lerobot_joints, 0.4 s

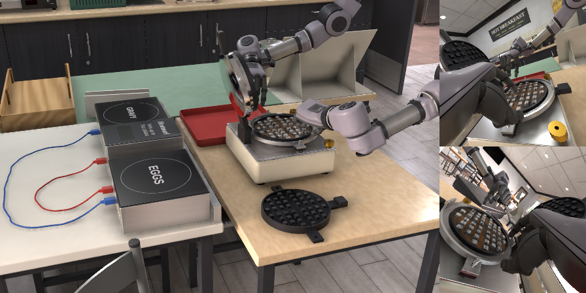R joints 25 6 45 -105 75 69, 541 -82 159, 15 46 -88, 12 87 47, 29, tips 15 16 124, 23 77 125, 5 43 75, -11 40 66, -27 38 59. L joints 11 11 59 -96 77 92, 458 114 157, -5 -57 -82, -42 76 -50, 23, tips 14 -20 124, 23 -73 125, 5 -44 74, -11 -40 66, -27 -37 59. Torso joints 635. Base. Camera 1037 1306 747, -23 -86 -45, -97 26 0
{"right_j1.pos": 25.2, "right_j2.pos": 6.1, "right_j3.pos": 44.6, "right_j4.pos": -105.3, "right_j5.pos": 75.4, "right_j6.pos": 69.4, "right_grip.pos": 31, "right_thumb_x.pos": 14.9, "right_thumb_y.pos": 15.9, "right_thumb_z.pos": 124.0, "right_index_x.pos": 23.2, "right_index_y.pos": 77.5, "right_index_z.pos": 125.4, "right_middle_x.pos": 5.0, "right_middle_y.pos": 43.2, "right_middle_z.pos": 74.5, "right_ring_x.pos": -11.3, "right_ring_y.pos": 40.4, "right_ring_z.pos": 65.8, "right_little_x.pos": -27.1, "right_little_y.pos": 38.0, "right_little_z.pos": 59.0, "left_j1.pos": 11.4, "left_j2.pos": 11.3, "left_j3.pos": 59.0, "left_j4.pos": -96.0, "left_j5.pos": 77.1, "left_j6.pos": 91.6, "left_grip.pos": 24, "left_thumb_x.pos": 14.5, "left_thumb_y.pos": -20.2, "left_thumb_z.pos": 123.9, "left_index_x.pos": 22.8, "left_index_y.pos": -73.0, "left_index_z.pos": 125.1, "left_middle_x.pos": 5.0, "left_middle_y.pos": -43.5, "left_middle_z.pos": 74.4, "left_ring_x.pos": -11.3, "left_ring_y.pos": -40.2, "left_ring_z.pos": 65.8, "left_little_x.pos": -27.0, "left_little_y.pos": -37.4, "left_little_z.pos": 59.3, "t1.pos": 634.7, "forward.pos": 0.0, "left.pos": 0.0, "turn_left.pos": 0.0}

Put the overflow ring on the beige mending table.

{"right_j1.pos": 26.7, "right_j2.pos": 5.5, "right_j3.pos": 38.1, "right_j4.pos": -104.5, "right_j5.pos": 73.7, "right_j6.pos": 64.4, "right_grip.pos": 31, "right_thumb_x.pos": 15.0, "right_thumb_y.pos": 15.6, "right_thumb_z.pos": 124.0, "right_index_x.pos": 23.1, "right_index_y.pos": 78.0, "right_index_z.pos": 125.4, "right_middle_x.pos": 5.0, "right_middle_y.pos": 43.2, "right_middle_z.pos": 73.7, "right_ring_x.pos": -11.6, "right_ring_y.pos": 40.7, "right_ring_z.pos": 65.1, "right_little_x.pos": -27.2, "right_little_y.pos": 38.0, "right_little_z.pos": 59.1, "left_j1.pos": 12.4, "left_j2.pos": 10.3, "left_j3.pos": 53.6, "left_j4.pos": -95.9, "left_j5.pos": 76.3, "left_j6.pos": 87.1, "left_grip.pos": 24, "left_thumb_x.pos": 14.7, "left_thumb_y.pos": -20.3, "left_thumb_z.pos": 124.0, "left_index_x.pos": 22.7, "left_index_y.pos": -73.0, "left_index_z.pos": 125.1, "left_middle_x.pos": 5.0, "left_middle_y.pos": -43.5, "left_middle_z.pos": 74.5, "left_ring_x.pos": -11.6, "left_ring_y.pos": -40.9, "left_ring_z.pos": 65.0, "left_little_x.pos": -27.4, "left_little_y.pos": -37.9, "left_little_z.pos": 58.6, "t1.pos": 634.7, "forward.pos": 0.0, "left.pos": 0.0, "turn_left.pos": 0.0}
